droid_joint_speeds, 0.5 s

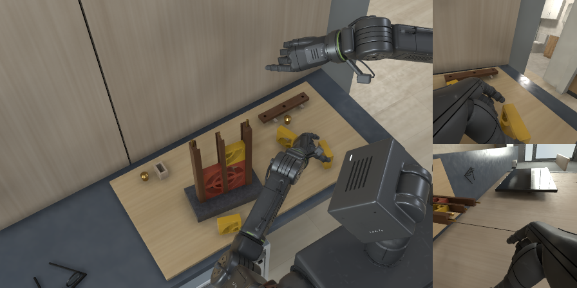R joints 122 54 -80 117 93 -58 -25, 485 -109 467, 76 -4 -65, 11 99 7, 60, tips 13 -10 103, 12 87 104, 5 36 62, -8 34 55, -18 33 50. L joints 36 -2 -57 88 29 -49 65, 463 -234 76, -21 -74 -64, -96 27 0, 45, tips 13 -1 105, 13 -81 106, 5 -36 62, -9 -34 55, -18 -33 49. Torso joints 653. Base. Camera -170 422 1304, 53 -27 -80, -52 -85 -5

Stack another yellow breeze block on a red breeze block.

[0.00, 0.00, 0.00, 0.00, 0.00, 0.00, 0.00, 0.26, 0.000, 0.000, 0.000, 0.000, 0.000, 0.000, 0.000, 0.000, 0.000, 0.000, 0.000, 0.000, 0.000, 0.000, 0.000, 0.07, 0.02, -0.11, -0.04, 0.00, 0.07, 0.11, 0.56, 0.000, -0.004, -0.003, 0.000, 0.000, -0.005, 0.000, 0.000, 0.005, 0.000, 0.000, 0.002, 0.000, 0.000, 0.002, 0.000, 0.000, 0.000, 0.000]
